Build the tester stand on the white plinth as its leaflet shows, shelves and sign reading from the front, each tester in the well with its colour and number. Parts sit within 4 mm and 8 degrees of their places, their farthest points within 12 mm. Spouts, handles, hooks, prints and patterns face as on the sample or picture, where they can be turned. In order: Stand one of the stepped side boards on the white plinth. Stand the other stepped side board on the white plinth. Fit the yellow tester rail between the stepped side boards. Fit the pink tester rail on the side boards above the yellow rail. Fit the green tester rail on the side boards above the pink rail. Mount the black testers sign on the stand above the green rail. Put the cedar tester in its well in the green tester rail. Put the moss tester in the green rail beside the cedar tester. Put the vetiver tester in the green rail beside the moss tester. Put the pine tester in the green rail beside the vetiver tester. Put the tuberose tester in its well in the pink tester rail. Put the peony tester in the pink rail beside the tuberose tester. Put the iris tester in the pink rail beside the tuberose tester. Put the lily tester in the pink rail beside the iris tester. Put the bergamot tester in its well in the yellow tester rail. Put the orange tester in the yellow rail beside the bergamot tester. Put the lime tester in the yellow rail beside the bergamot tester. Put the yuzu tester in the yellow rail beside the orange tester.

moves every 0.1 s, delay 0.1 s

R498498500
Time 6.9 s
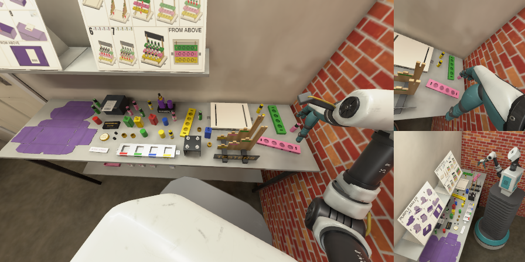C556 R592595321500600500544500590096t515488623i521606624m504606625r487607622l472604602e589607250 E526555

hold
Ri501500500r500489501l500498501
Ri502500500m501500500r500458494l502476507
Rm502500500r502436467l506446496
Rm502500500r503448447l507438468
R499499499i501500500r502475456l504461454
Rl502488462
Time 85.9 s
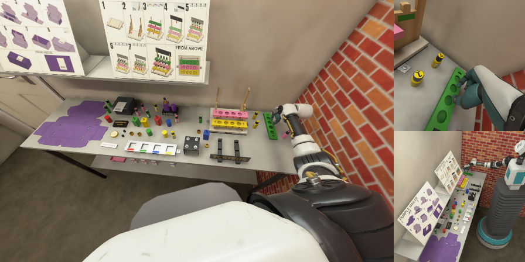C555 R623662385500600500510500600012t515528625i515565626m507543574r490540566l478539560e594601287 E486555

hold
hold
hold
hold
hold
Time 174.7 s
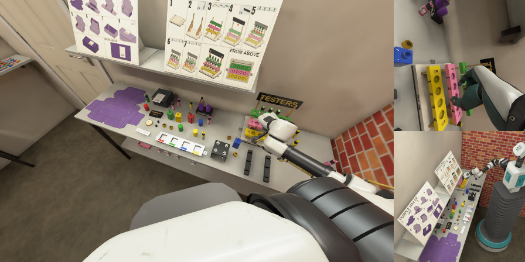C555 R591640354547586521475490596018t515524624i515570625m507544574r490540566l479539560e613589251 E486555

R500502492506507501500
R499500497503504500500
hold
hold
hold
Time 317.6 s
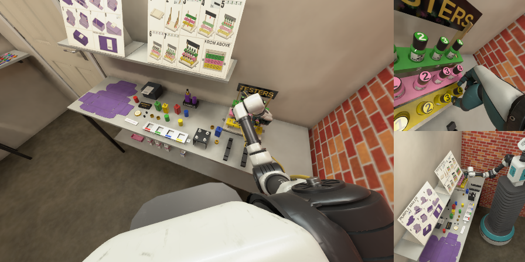C555 R588648370501600499595500530018t515524624i515570626m506544571r490541562l479540556e565619284 E486555

R496469488507503501500r500500502
R493466480513506503500r500500502l500500502
R491468473518508504500r500500502
R490474472518508504500r500500502
R491481475515507504500l501500501
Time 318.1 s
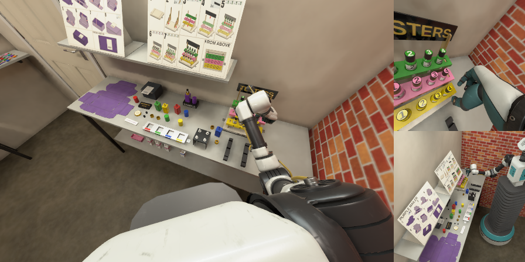C555 R585633363498598518598499522017t515524625i515569626m506543574r490540565l478539559e573621274 E486555

R492486482512505503500
R494490488508503502500
R496494493505502501500
R498496497502501501500
hold
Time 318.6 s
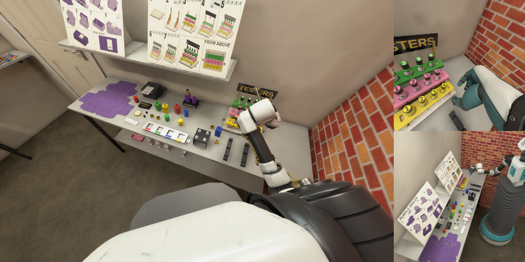C555 R582628356496594534599499515017t515524625i515569626m506543574r490540566l479539559e576621268 E486555

hold
hold
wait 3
R499500500
R499500501
hold
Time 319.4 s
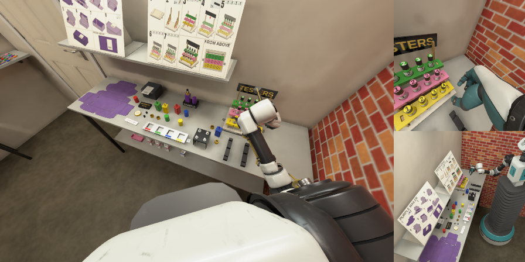C555 R583628356495594534599500515017t515524625i515569626m506543574r490540566l479539559e577621267 E486555

hold
hold
hold
hold
hold
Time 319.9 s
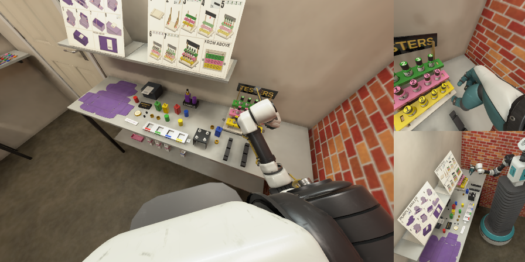C555 R582628357495594534599500515017t515524625i515569626m506543574r490540566l479539559e576621267 E486555

hold
hold
hold
hold
hold
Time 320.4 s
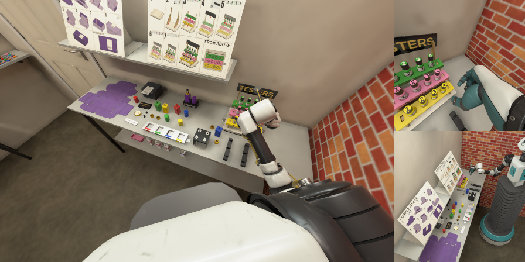C555 R582628357495594534599500515017t515524625i515569626m506543574r490540566l479539559e576621267 E486555

done
